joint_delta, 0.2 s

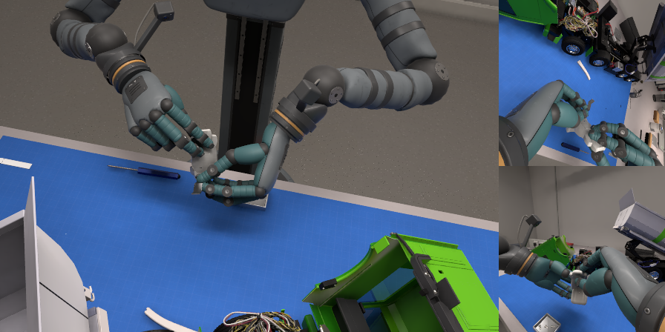R joints 36 32 -30 112 -123 42 -145, 508 1 160, 21 78 -59, 84 17 52, 0, tips 15 38 124, 24 51 126, 6 53 125, -10 43 56, -22 41 51. L joints 54 38 -50 106 53 -58 126, 542 16 119, 24 -93 -29, -71 -37 59, 0, tips 16 -43 123, 21 -53 126, 5 -51 124, -14 -49 122, -28 -49 109. Torso joints 677. Camera 1037 115 747, -65 -5 -76, -18 98 9

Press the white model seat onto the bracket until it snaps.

R484497497497486474484500t507545471i491471482m499480488r500500500l500500500 L525494506465584481459500t502461476i497533479m501515490r502508496
